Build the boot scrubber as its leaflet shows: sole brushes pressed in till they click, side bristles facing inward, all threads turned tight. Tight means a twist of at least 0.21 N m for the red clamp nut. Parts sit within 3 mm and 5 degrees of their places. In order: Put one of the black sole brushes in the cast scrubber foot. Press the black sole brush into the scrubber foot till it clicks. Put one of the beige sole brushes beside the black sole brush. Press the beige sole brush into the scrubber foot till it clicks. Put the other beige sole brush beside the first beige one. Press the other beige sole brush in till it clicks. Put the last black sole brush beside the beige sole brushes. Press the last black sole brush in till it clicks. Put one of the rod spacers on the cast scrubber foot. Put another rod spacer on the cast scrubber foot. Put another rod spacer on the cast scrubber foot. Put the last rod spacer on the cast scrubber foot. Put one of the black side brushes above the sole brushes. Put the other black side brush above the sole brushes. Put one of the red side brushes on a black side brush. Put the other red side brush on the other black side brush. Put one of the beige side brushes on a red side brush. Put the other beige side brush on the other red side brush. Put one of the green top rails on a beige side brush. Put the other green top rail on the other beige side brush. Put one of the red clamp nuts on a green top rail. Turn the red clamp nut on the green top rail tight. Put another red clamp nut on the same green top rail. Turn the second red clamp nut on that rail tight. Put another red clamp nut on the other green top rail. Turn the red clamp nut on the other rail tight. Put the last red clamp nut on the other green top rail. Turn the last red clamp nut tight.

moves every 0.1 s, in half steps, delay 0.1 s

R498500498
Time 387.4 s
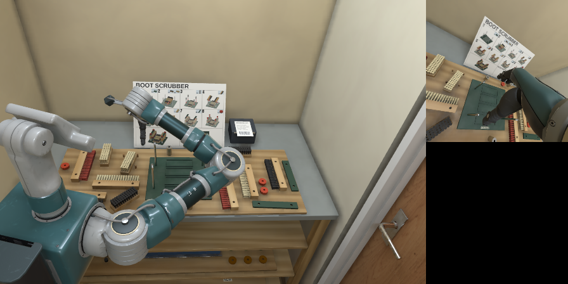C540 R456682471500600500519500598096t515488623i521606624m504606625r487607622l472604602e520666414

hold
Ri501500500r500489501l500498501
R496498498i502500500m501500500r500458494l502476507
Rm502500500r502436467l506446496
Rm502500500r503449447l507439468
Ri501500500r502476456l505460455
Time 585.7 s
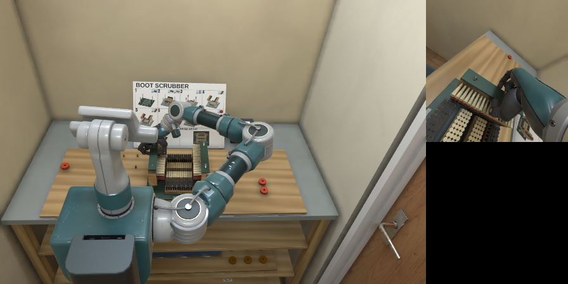C540 R457715477499600497401499490015t517526607i517567608m506545563r490543556l478541551e546658436

R498514496
hold
R498508498t500512495i502488494
R500504498500500500500
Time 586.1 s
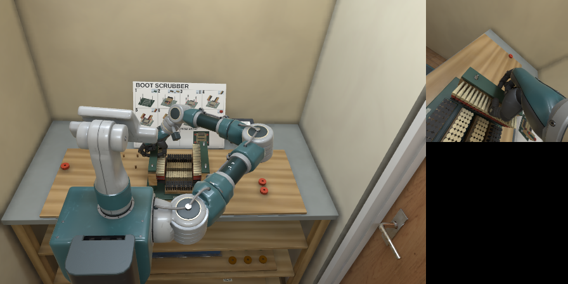C540 R457718477499600498401499490014t517527606i517566607m506545563r490543556l478541551e546659436

Rt500513495i502487494
hold
R498498498502500500500i503486494
R498490496508500503500
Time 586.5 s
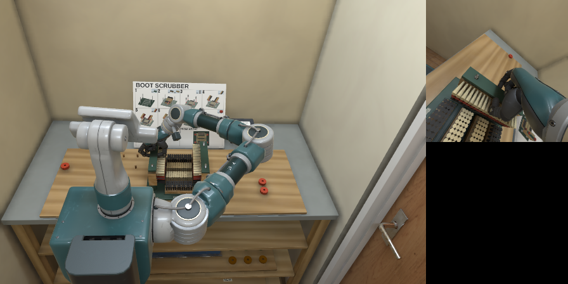C540 R457718477498600498401498490013t517527605i517567607m506545563r490543556l478541551e546659436

R498490496508500505500
R500498496e506496494
R498508498t500510497i501487494
R498510498t500509497i501488494
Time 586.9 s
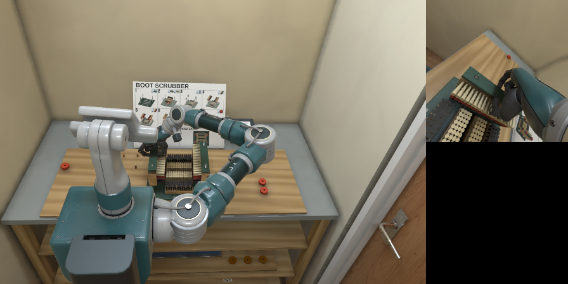C540 R457717477496600501401496490013t517528605i518567608m506545563r490543556l478541551e547659435

R498508498
Rt500508497i502489495
hold
Rt501507498i502490495
hold
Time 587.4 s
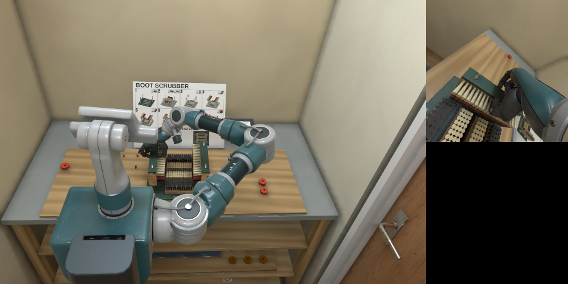C540 R457718477496600501401496490013t516527606i517567608m506545563r490543556l478541551e547659435

Rt500505498i501492496
Rt500502499i500497499
Rt500499500i500501500
Ri500501500
Rt500498500i500502500
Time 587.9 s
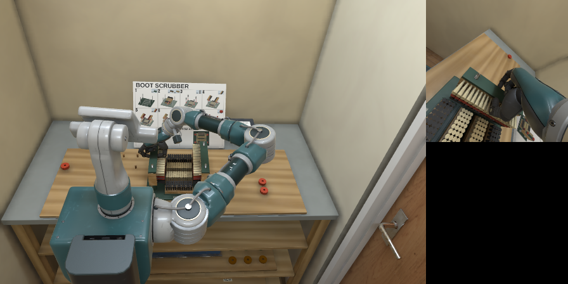C540 R457718477496600501401496490015t517527606i517568608m506545563r490543556l478541551e547659435

Rt499497500i500502500
Rt499494501i499505500m500500502r500499501l500499501
R498500498t499495500m500499506r500499502l501498503
Rt500497500m500498507r500498506l501498505
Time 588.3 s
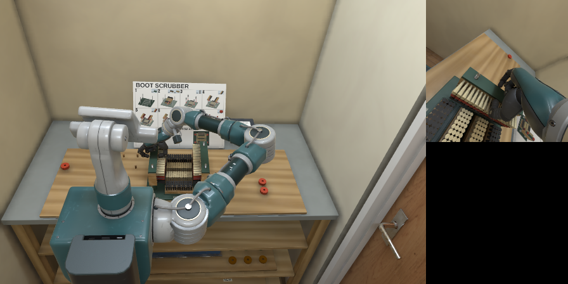C540 R457718477496600501401496490021t516522606i517572608m506545564r490542557l478541551e547659435

Rm500499507r500499504l500499503
R498496498m500500506r500497504l500500502
R498478496r500498503l500500502
R498458496i500499499r500499503
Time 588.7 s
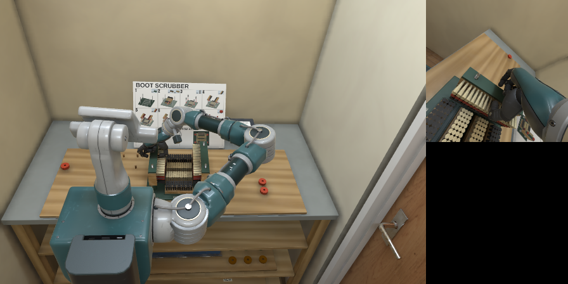C540 R457718477496600501401497490023t516520606i516574608m506543572r490540561l478539555e547659435

R498454498m500500501
R498464498r500501502l500500502
R498480498
hold
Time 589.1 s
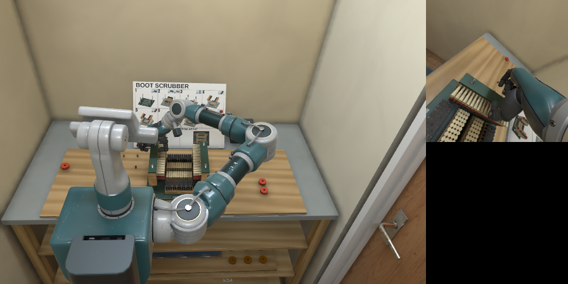C540 R457710477496600501401496490023t516520606i517573607m506543574r490540565l478539558e548656434

Rr500500501l501500501
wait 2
Rt501500502i500501503m500500501
Rt501495509i500508511m499501512
Rt502485516i501520517m499509532
Rt500474515i505527513m499538547
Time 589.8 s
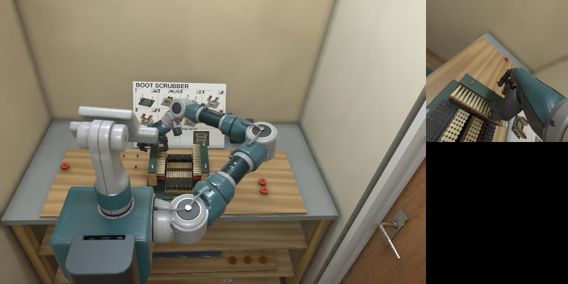C540 R457710477496600501401496490028t517518612i516579615m506543581r490540566l479539559e548656434

Rt499474508i505523505m501560537
Ri505509501m501546518
Rt498493499i504504499m501529502
Rt499497499m501511499
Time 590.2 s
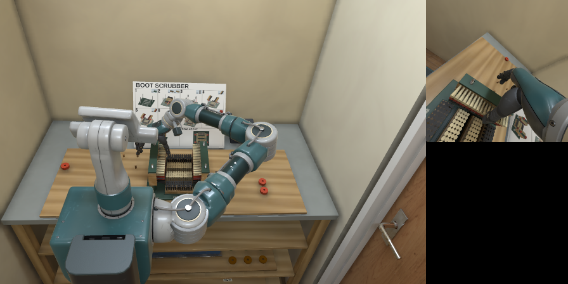C540 R457710477496600501401496490096t516490624i522605625m506598626r490540566l479539559e548656434

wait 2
Rm500501500
hold
R502492502502502500500t500510501i500491501m500495500
R515472513502508500500t500515501i500485501m500489500
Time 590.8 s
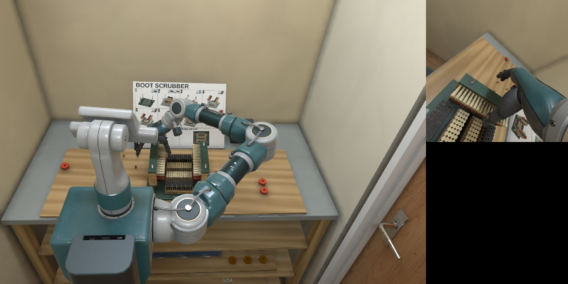C540 R457710477496600501401496490096t515488623i524606624m507606625r490540566l479539559e548656434

R534458531500514500500t500516501i500485501m500487500e513484487
R558460552500524498500t499514500i500487500m500487500e517484483
R577474570498532498500t499514500i500486500m500488500e519490481
R587488578498534498500t500513500i500487500m500488500e517500485
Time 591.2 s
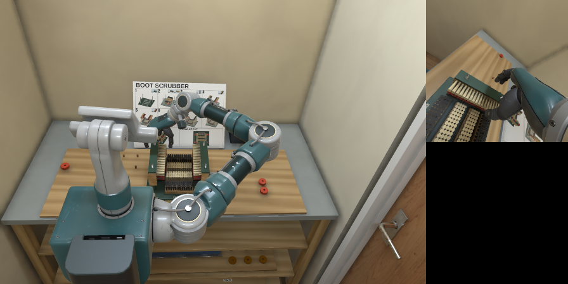C540 R464704483497600502400497499071t515505624i524589625m507593625r490540566l479539559e550653432

R587500578500534498500t500506500i500495500m500488500e513508491
R585514576500534498500t500503500i500496500m500494500e508510495
R583524574500534498500t500502500m500495500e504512498
R581534574500534498500t500501500m500499500e500518504
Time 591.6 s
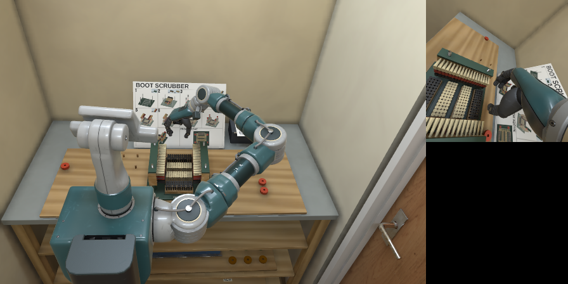C540 R482703499498600501403498523047t515516624i524578625m507579625r490540566l479539559e553654429

R575548570500532498500t501515498i499492499m500492499r500501498l500500499e495526510
R568566563500528498500t500501500i500499500m500499500r500501500l500500501e489532517
R557576550500522498500t501514497i499493499m500493498r500500499l500500499e489536513
R538578535500516498500t500494501i500503501m500502501r500500501l500500501e487536515
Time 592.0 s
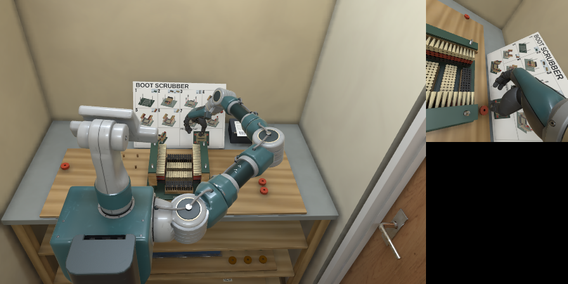C540 R498713514499600501410499544033t515525623i523572625m507574625r490540565l479539559e552658430

R521568518500510498500
R506552506
R502534500
R498516498502500500500i500501500
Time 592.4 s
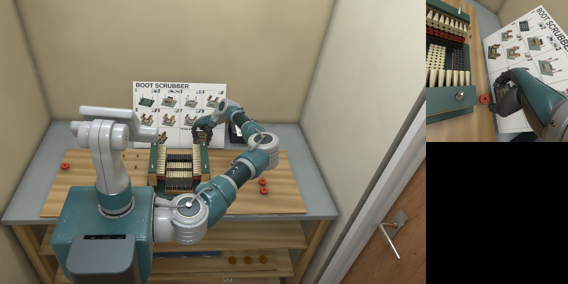C540 R505727519500600500414500552040t515520624i523574626m507575625r490540566l479539560e551665433

R498504498
hold
hold
R498514498
R500528496
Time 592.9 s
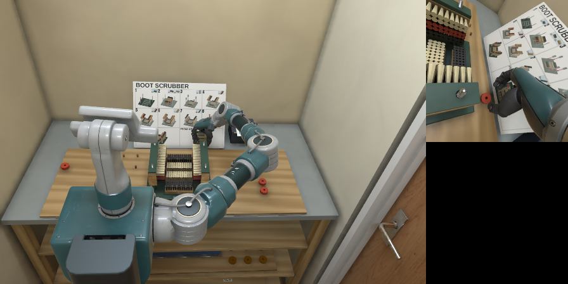C540 R505729519499600501414499552042t515519624i523575626m507575626r490540566l479539560e551666433

R500540496
R500540498
R498538498
R496530498
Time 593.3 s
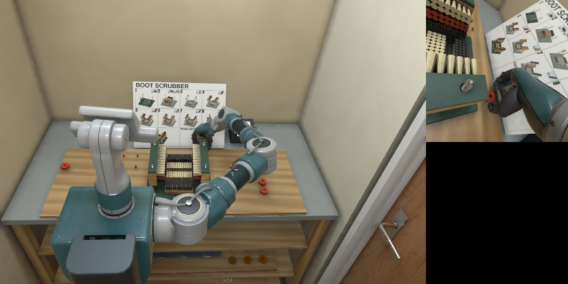C540 R505737519499600500414499552042t515519624i523575626m507575626r490540566l479539560e550670433

R496522496
R498514498e494506504
R498508498e494502506
hold
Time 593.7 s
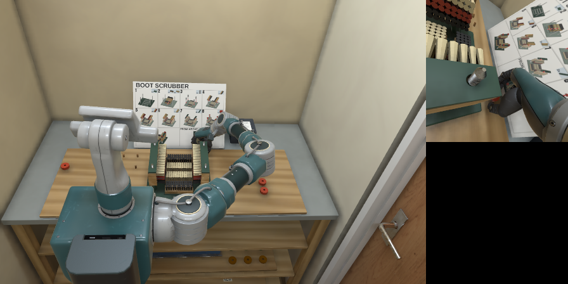C540 R505742519499600500414499551042t515519624i523575626m507575626r490540566l479539560e549672434

hold
Rt500503500i500496500m500497500
R500498496t500509500i500491500m500491500
Rt500505499i500497499m500497499
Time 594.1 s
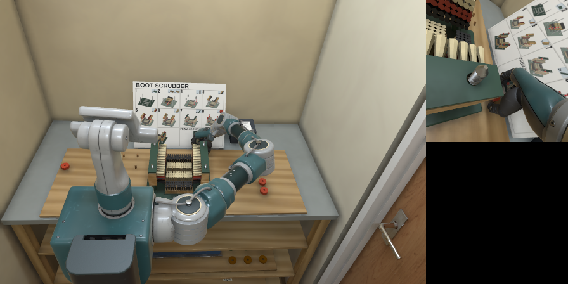C540 R505742519499600501414499552041t515519624i523575626m507575626r490540566l479539560e549672434

Rt501520495i499491498m499491497r500500498l500500498
Rt500502500i500495500m500496500r499500500l501500500
Rt500496501i500502501
Rt501511497i499494498m500495498r500500499l501500500
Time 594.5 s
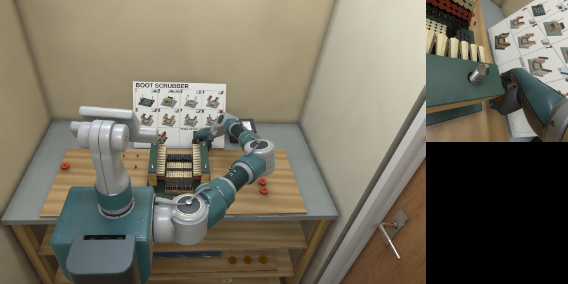C540 R505742519499600501414499552024t515529623i523569625m506568624r490540565l479539559e549672434

Rt503531488i498487495m499489494r500500497l500500497
R498498498t503534486i498484494m499486493
R498490498t503527490i499486496m500488495r500500497
R498482498t503527489i499483495m500486495r500500497l501501498
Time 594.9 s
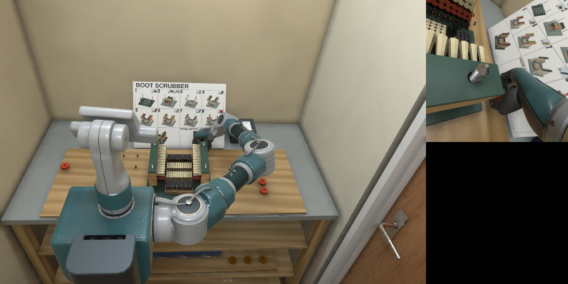C540 R505743519499600501414499552022t515530623i523568625m506566624r490540563l479539557e549672434

R498472498t503528489l501501498
R498466498t503528489r500500497l501501498
R496464498t503526490i497485496m499488495l500500498
R496468496t503524491i497487496m499489496r500501497l500500498
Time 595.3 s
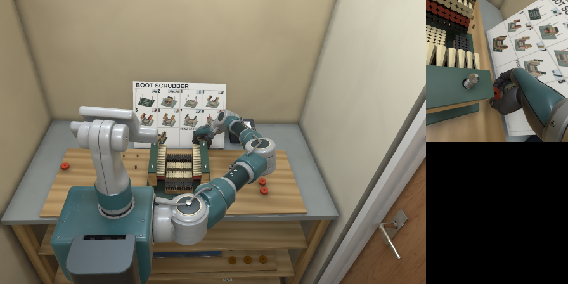C540 R505739519499600501414499552021t515530623i524567625m506565624r490540561l479540555e550670433

R496478498t502522492m500490496l500500498
R498490498t502521493i499488497m500491497r500501498l500501498
Rr500501498
Rt502520494
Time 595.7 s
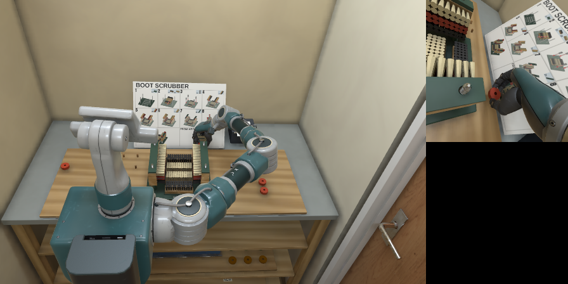C540 R505734519499600501414499552022t515529623i523567625m506565624r490541558l479540552e550668433

Rt502519494m500491497r500501499l500501499
R498484502500494500500
R497462510500486500500i498489497m500492497r499501499
R497432516500472500500e464484525
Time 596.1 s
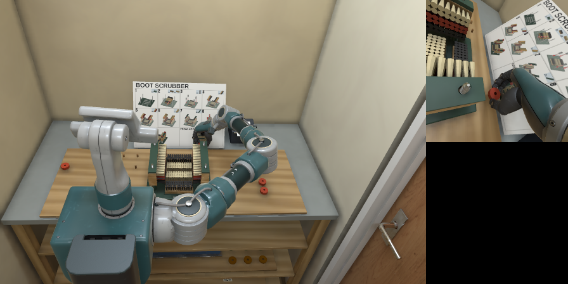C540 R505733520499600501414499550022t515529624i524567625m506565625r490542556l478542551e550668433

R497408512500456498500e449476536
R497396492500444500500t503522492i498487496m500490496r500501500e452466531
R499402462500440500500t503525491i498486496
R505414434500442500500m500489495
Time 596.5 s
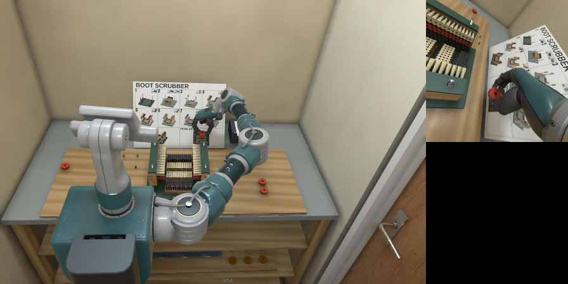C540 R505717522499600501403499525022t515529624i524567625m506565625r490543555l478542551e543663439

R508430412500448498500t503528490i498483495m499487495
R509452406498456498500
R506474412498466500500e543488465
R503494432498476500500t503526491i498485496m500489496
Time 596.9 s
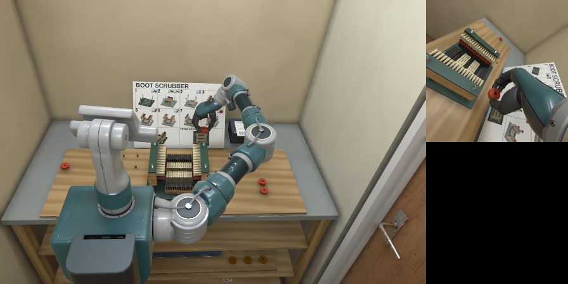C540 R506702507500600501401500489021t515529624i524567625m506565624r490543556l478542551e548658434

R501510456498486500500t503523492i498486496m500490496
R500516476498492500500t502520493i498487496m500491497
R499512488t502518495i498489497m500492498
Rt502517495m500493498
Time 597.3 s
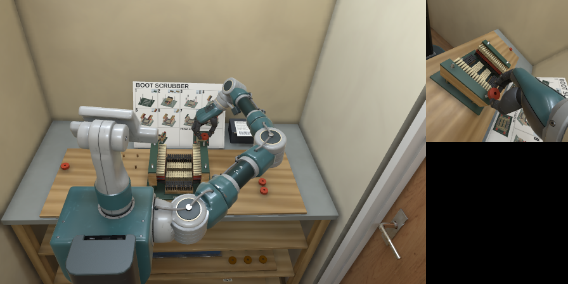C540 R507703497499600501403500476022t515529624i524567625m506565625r490543556l478542551e553658429

Rt502516495i498490497
Rt502515496m500494498
Rt501514497i499491498m500495498
R498504498t501516495i499490497m500494497
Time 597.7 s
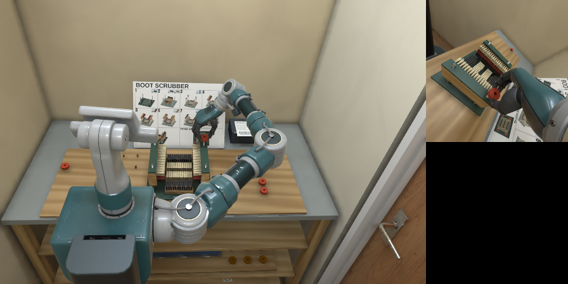C540 R507704497499600500403499476022t515529624i523567625m506565625r490543556l478542551e554658429

R496510498t501517495
R496516498
R496516498t502518495i498489497m500493498
R498516498t502521493m500492497
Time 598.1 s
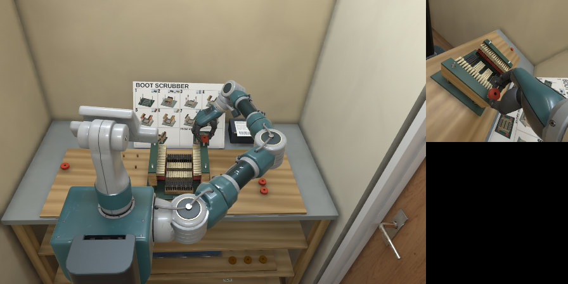C540 R506705497499600500403499476022t515528624i524567625m506565625r490543556l478542551e554659429

R498514498i498488497
R498512498
R498508498
R498504496
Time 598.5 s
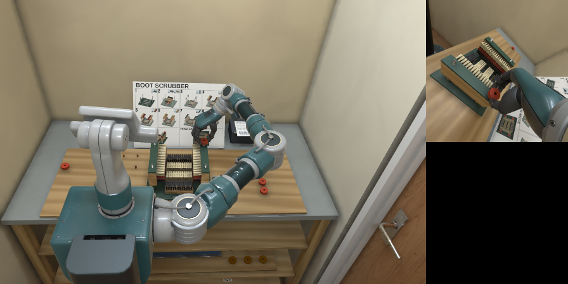C540 R506709497499600500403499476022t515529624i523567626m506565625r490543556l478542551e554660429

Rt502519494
R498500498
hold
hold
Rt501509498i499494499m500496499
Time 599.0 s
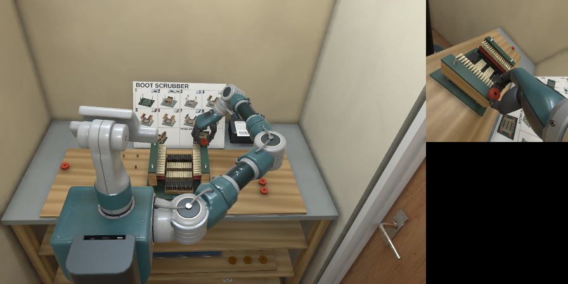C540 R506709497499600500403499476024t515527624i523568626m506565625r490543556l478542551e554661429

Rt499500500i500499500m500499500
Rt500499500i500501500m500501500
Rt500499500i500502500m500502500
Rt500499500i500502500m500502500
Rt500498500i500503500m500503500
Rt500493500i500506500m500507500r500498504l500499503
Ri500505500
Ri500502500r500498507l501498506
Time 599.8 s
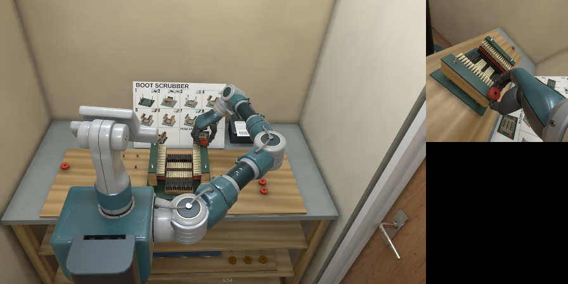C540 R507710497499600500403499476031t515524624i523572626m506570625r490543556l478542551e554661429

Rr500500504l500499503
Rr500500504l500500503
Rr500500502l500500502
R489498485r500500502
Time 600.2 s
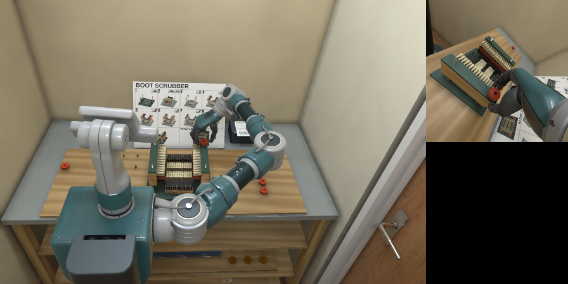C540 R506709497499600500403499476039t515520624i523574626m506574625r490541563l478540556e554661429

R472500466r500500502
R459498459l501500501
R452498466r500499501e504496496
R451498490r500499501e489494509
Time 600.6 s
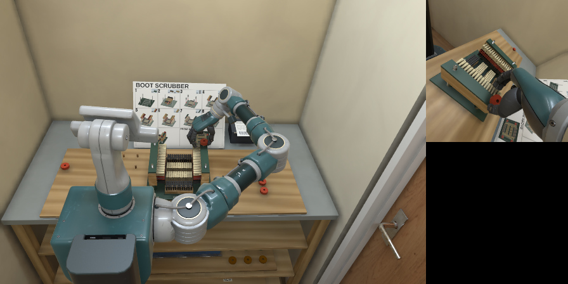C540 R503710492500600500403500476045t515514625i523574626m506574625r490541565l478540558e556661427

R453498513t498509499l500499501
R468498530t495509499
R491500541t491506499
R517502539t492500499
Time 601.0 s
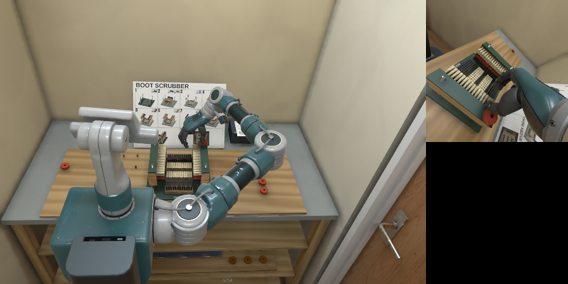C540 R494709493500600500403500476036t520523624i523574626m506574625r490540566l478539559e553660430

R534500525t496497500
R540498501t500496501
R537498481t502494501
R523498466t504494501
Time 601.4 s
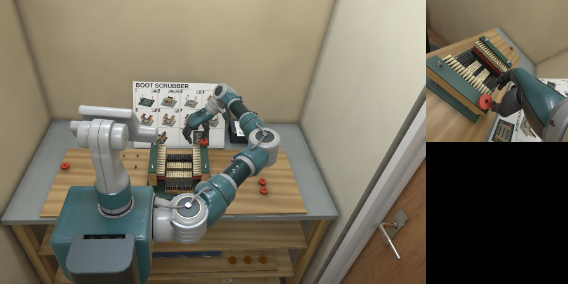C540 R500710499499600500403499476035t510524623i523574626m506574625r490540566l478539559e551661432

R503498456t508496501e528494472
R481498457t510500501
R462498469t509505500
R453498491t506507500
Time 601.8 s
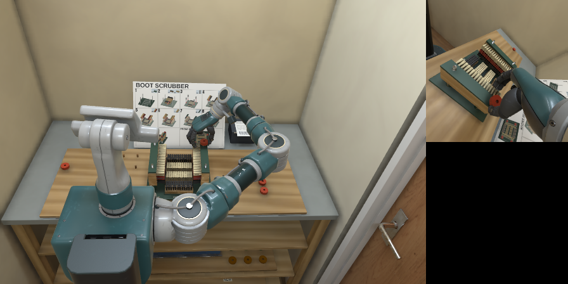C540 R503710492499600501403500476047t513512625i523574626m506574625r490540566l478539559e556660427

R453500513t502508500
R468500530t498507500
R489500539t494506500
R513500537t492501500
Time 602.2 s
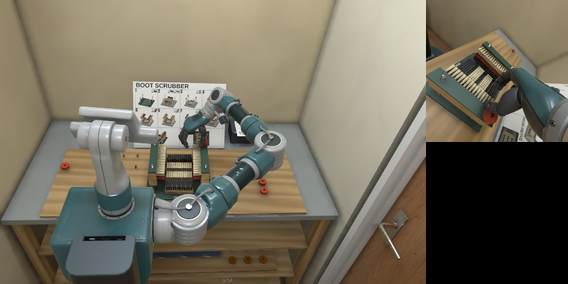C540 R495710493500600500403500476037t525522624i523574626m506574625r490540566l478539559e553660430

R534502525t491496500
R544502505t492492500
R543502483t495489501e521498481
R529502466t500488501
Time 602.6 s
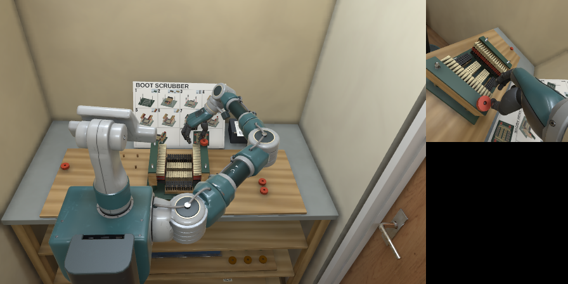C540 R499710499499600500403499476030t512529623i523574626m506574625r490540566l478539559e550661432

R507500454t506490502
R483498457t509496501
R462498469t510501501
R453498489t507506500
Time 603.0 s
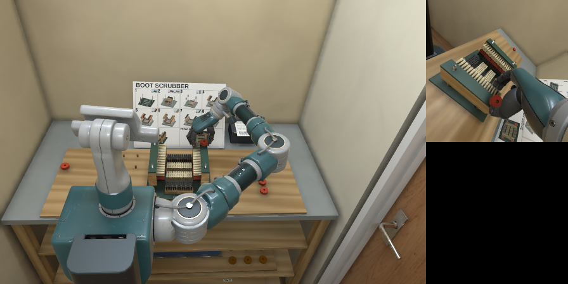C540 R503710492499600501403500476048t510511624i523574626m506574625r490540566l478539559e556660427

R453500511t504510500
R466500528t499512499
R487500541t494512499e468500528
R511502541t492505500e474500522
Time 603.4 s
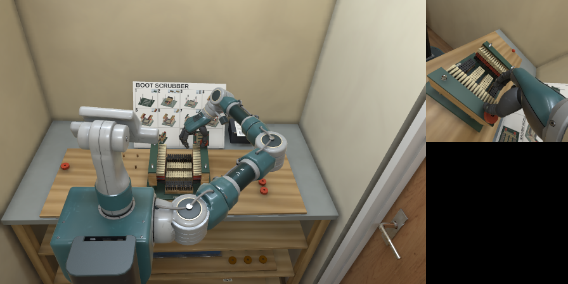C540 R495710492499600500403499477041t527518624i523574626m506574625r490540566l478539559e553661430

R534502529t490499501e489502509
R544502505t490494501e509502491
R543502481t493490501
R531502464t498488502
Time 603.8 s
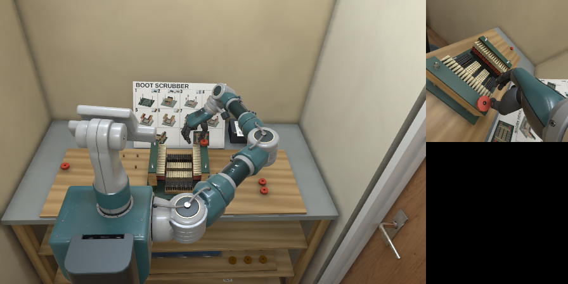C540 R497710499499600500403499476029t515530623i523574626m506574625r490540566l478539559e550660433

R509500455t504489502
R483498457t510494502
R460498467t512500501
R451500488t510506500
